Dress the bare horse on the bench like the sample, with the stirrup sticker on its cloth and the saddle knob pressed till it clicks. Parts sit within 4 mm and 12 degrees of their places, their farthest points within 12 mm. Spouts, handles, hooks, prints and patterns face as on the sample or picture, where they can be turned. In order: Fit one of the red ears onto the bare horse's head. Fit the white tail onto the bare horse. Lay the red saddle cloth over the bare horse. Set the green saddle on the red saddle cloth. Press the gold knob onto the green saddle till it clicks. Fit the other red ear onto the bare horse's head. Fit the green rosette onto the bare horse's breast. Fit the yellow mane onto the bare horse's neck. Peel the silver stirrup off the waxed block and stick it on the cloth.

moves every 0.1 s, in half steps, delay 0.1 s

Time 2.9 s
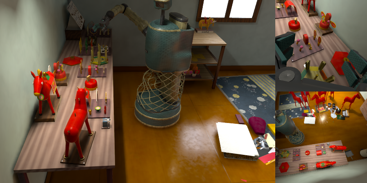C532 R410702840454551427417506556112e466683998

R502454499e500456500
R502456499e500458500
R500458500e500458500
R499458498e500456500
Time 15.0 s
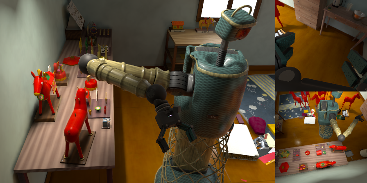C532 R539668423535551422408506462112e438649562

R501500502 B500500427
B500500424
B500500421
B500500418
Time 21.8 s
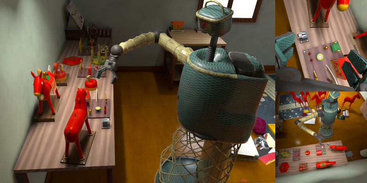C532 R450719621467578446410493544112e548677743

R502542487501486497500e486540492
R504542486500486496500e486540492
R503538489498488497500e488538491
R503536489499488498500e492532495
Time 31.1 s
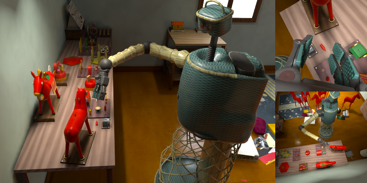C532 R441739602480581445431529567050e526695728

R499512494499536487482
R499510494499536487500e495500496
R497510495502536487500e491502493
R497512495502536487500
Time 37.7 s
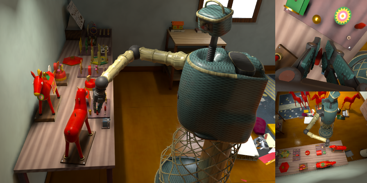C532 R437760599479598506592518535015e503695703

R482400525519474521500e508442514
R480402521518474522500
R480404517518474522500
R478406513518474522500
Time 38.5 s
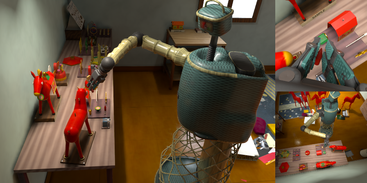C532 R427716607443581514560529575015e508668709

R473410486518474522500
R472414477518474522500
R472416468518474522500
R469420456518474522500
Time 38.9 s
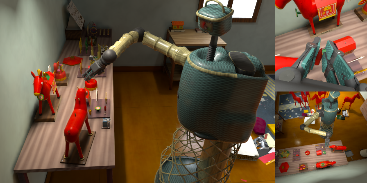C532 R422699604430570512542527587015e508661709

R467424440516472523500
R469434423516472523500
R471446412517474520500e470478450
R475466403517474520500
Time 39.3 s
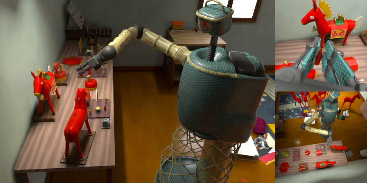C532 R415681590417555504517519597015e503652699

R481486405515476521500
R493512425514478520500
R504532449512480516500
R510538473506486510500
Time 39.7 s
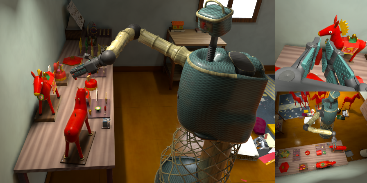C532 R412680572410543495498508600015e498652690

R510530489503492505500
R507518496
hold
R500500500500500500500
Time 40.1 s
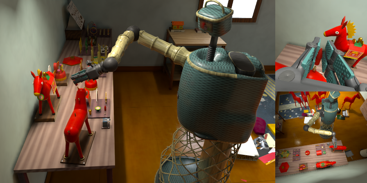C532 R413685569409540491492506600015e498654690

R500500500
hold
R503506501
R504512500501500502500
R504514500
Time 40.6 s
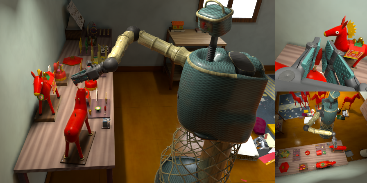C532 R413686569409540491492506600015e498654690

R504514500
R506516499
R508518498
R506518499
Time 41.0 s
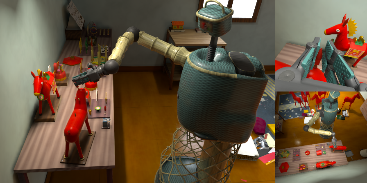C532 R415689569408539491492505600015e497656691

R506518499
hold
R502508499499500498500
hold
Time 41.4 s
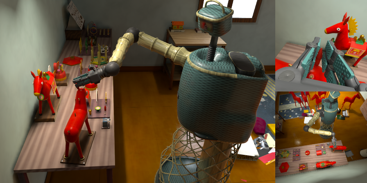C532 R415691569408538491492505600015e497657691

hold
R502504499
R502502499501500497515
R502500499
hold
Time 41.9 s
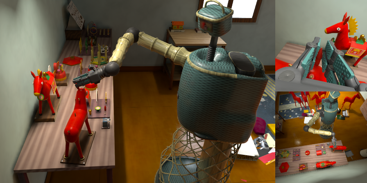C532 R416691569408539491492506600029e497657691

hold
R500498500
R504488500
R511476503
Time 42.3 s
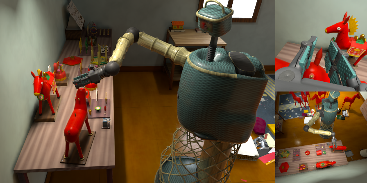C532 R416691569408539491492506600030e497657691

R519468517502494496500
R524470532506488490510
R523488551509484483500e545484560
R518510562510480478500e551498570
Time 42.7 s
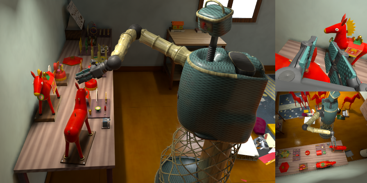C532 R420685574411544487487503599035e501652696

R514524564511476475500
R514528564513476474500
R514528564513476474500
R514530564512476472500
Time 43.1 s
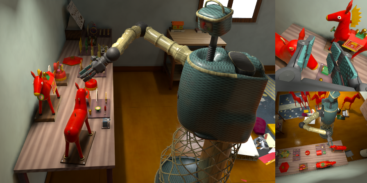C532 R423691590426563477468498595040e515651713

R514532566511474475500
R513534569509474476500e544516546
R514536571508472479500
R514540571508468482500
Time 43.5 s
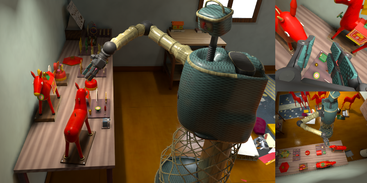C532 R426697603441575469452498588040e522652721

R512546572505468485500
R509550571505466488500
R507552570499464491500
R505552567497464495500e537554536
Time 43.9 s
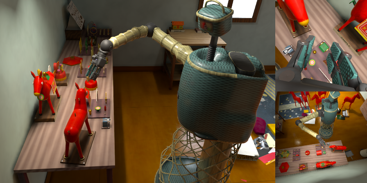C532 R428709620460581458429502571040e534662732

R504554565495464499500e535558532
R503554561492464502500e532556527
R501554557489466504500e530554524
R502554555489466504500e526558520
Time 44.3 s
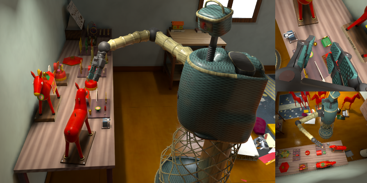C532 R429719632472579445415505552040e539671737

R500554556488466507500e520556514
R502556555488466507500
R502556555488466507500
R502552555488466507500
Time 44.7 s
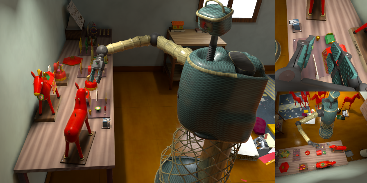C532 R429731644484572432404506529040e544682741

R499552554487466505500
R499552554487466505500
R501548548490470506500
R501542541491474505500
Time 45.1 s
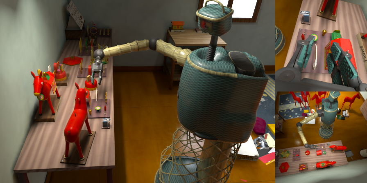C532 R429742657499564423400503503040e543691740

R503528528493480504500
R500518516497488502500
R501510509
R501502502500498500500
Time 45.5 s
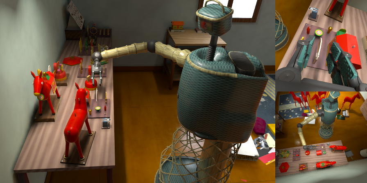C532 R429748662508560421400501491040e541696738

hold
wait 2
R501498497
hold
R500498496
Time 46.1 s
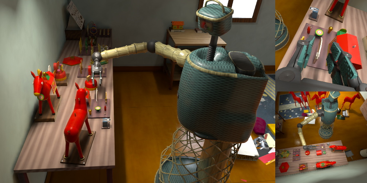C532 R430748662508560421400501490040e540696738

hold
hold
hold
R501508497
R500520496
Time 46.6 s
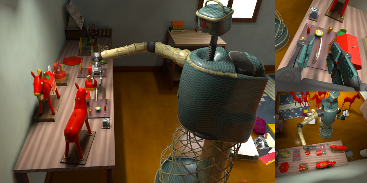C532 R429749662508560421400501490040e540697737

R499532491
R500540488
R502540487502500499500
R501532490
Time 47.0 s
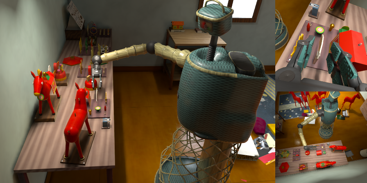C532 R429757660509560421400501490040e539699736

R500520493
R501514495
hold
hold
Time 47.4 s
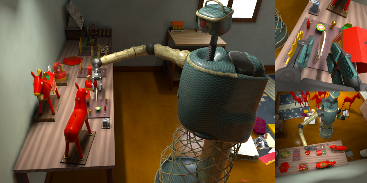C532 R430760659508561421400501490040e538701736

R500498500500500500466
hold
R501500497
R501500497
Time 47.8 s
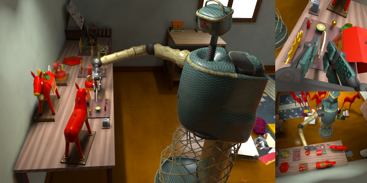C532 R430760659509561421400501490010e538701736

hold
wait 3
R501490497
R501478497
R500466496
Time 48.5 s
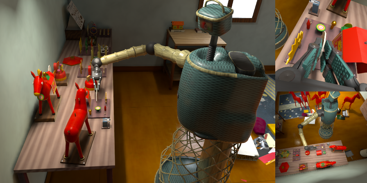C532 R430759659509561421400501490009e538700736

R501462495
R502454487504502500500
R505446476509502499500
R511438452514502501500
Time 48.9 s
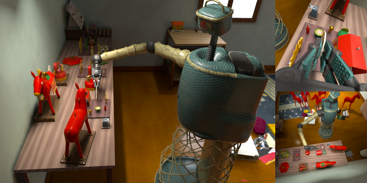C532 R430749657508563423400502491009e539695737

R516436428517504501500
R518442413518504499500
R519450407516504500500e479468489
R516454402516504500500e471472482
